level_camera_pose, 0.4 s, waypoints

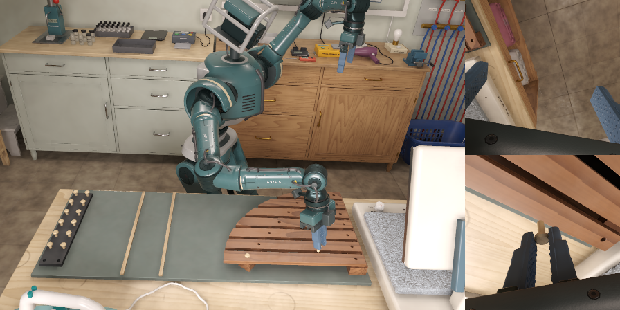R 295 835 834, 19 96 -19, 69 0 72, 15. L 430 501 1388, 1 100 0, 48 0 88, 110. Base. Camera 952, 3 55 84, 100 -5 0
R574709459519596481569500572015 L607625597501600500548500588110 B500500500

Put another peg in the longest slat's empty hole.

R597713459524596485553500585000 L607625597500600500548500588110
